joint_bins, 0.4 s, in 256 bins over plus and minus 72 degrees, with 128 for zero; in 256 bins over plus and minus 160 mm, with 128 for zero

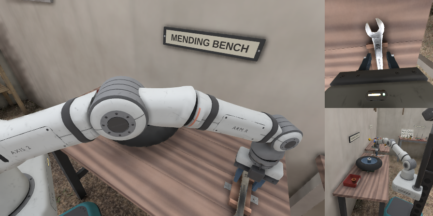R joints 30 63 46 0 71 127, 694 -374 34, 0 0 -100, 38 -92 0, 45. Torso joints 401. Base. Camera 301 -420 507, 50 65 -58, 81 -58 4

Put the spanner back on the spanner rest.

128 119 130 128 135 128 104 128 128 128 128
